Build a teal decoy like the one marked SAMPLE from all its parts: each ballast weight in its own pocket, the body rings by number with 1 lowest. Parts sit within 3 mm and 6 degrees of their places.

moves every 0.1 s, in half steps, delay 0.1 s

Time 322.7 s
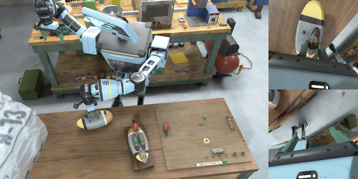C548 R369697536500600500404500527110e360679603 L424784457499600500463500593033e500733477

L500512500
hold
hold
hold
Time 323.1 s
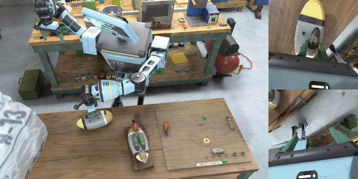C548 R369697536500600500404500527110e360679603 L425786457499600500463500593033e500733477

L500502500500500500515
L500502500500500500511
hold
hold
L500490500
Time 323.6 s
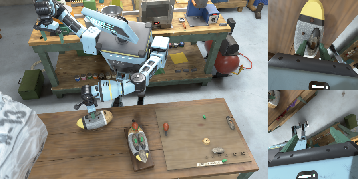C548 R369697536500600500404500527110e360679603 L425787457499600500463500593044e500733477

L500474500
L516462502500500500503
L545462508
L575472511500502500508
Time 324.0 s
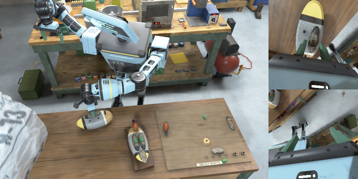C548 R368697536500600500404500527110e360679603 L426782457499600500463500593047e502731476

L599488514500504498500
L611502518502506498507e616500468
L612508520502506500500e618500476
L610506519500504500508e611500487
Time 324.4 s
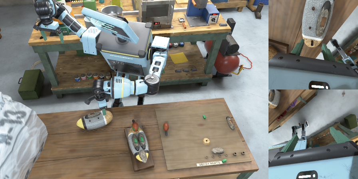C548 R369697536501600500404501528110e360680603 L446779460499600499466500594062e523730468

L613504518500504498500
L613510518502504498507
L611510518502504498500
L613508518502504498507
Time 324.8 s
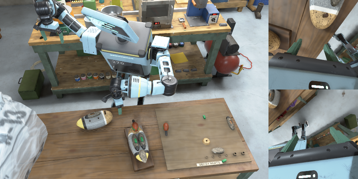C548 R369697536501600500404501527110e360679603 L473780464499600499469501595077e554731468

L612506520502504500500e611504528
L611506518500506500507e612498538
L613506516500506498500
L613506514500504498507
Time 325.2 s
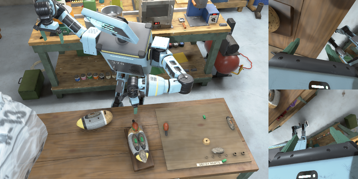C548 R369697536501600500404501527110e360680603 L494782468498600499472501596091e572732473

L613510512502504498500
L612506508502504498507
L610506505502504498500
L613506502500504500505
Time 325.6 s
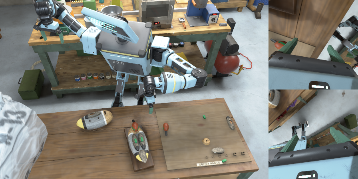C548 R369697536501600500404501527110e360679603 L522783470499600500476500597105e600734492

L611506499500504500500
L611506497500504498500
L610506493500504498500
L612506491500504498500
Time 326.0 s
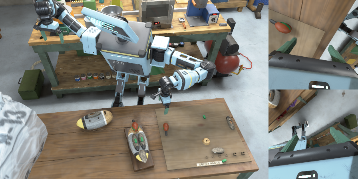C548 R369697536501600500404501527110e360679603 L544784470499600499478500598110e612735507

L611508489500504500500
L609508485500504500500
L609506483500504498500e520504559
L610506479500504498500e515506549
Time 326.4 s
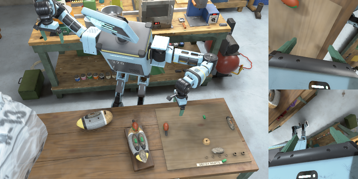C548 R369697536501600500404501527110e360679603 L568786467499600499481500598110e620735525

L608506477500504500500e511504538
L608506477498504500500e506502527
L608508477500504498500
L609506475500504498500
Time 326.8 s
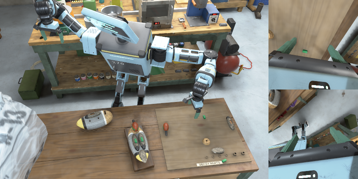C548 R369697536500600500404500527110e360680603 L595788461499600499485501599110e622736535

L609506473498504498500
L609506473498504500500
L609506473500504500500
L607506473500504498500
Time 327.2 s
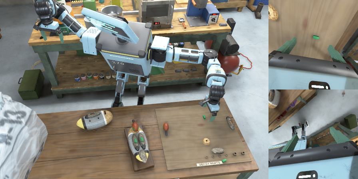C548 R369697536500600500404500527110e360680603 L616789456499600499488501599110e622735534

L605508472498506498500
L605512474498506498500
L598516475
L578520479500504498500
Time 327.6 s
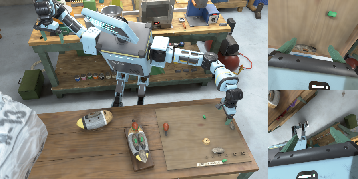C548 R369697536500600500404500527110e360680603 L643791450499600499492501600110e619736523

L544524486
L519522493
L507512495
hold
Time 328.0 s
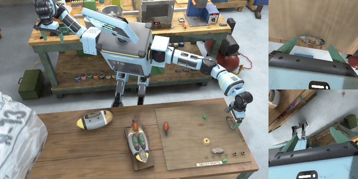C548 R369697536500600500404500527110e360680603 L652795448499600499493501600110e617737517

L498502498
hold
hold
hold
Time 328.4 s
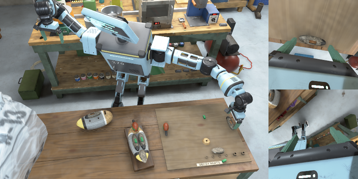C548 R369697536500600500404500527110e360680603 L652796447500600499493501600110e616737517

L500512498498500500500
L500524498
L502528498
L500524498
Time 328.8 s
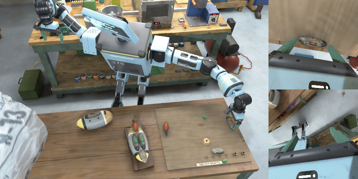C548 R369697536500600500404500527110e360680603 L652800447500600498493502600110e616738516

L500516500
L500506500
hold
hold
L500500500500498500493
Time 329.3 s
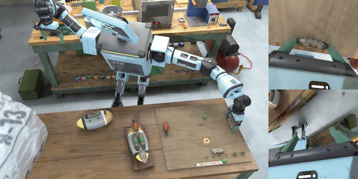C548 R369697536500600500404500527110e360680603 L652802447500600498493502600110e616738516

hold
hold
hold
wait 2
L498484500
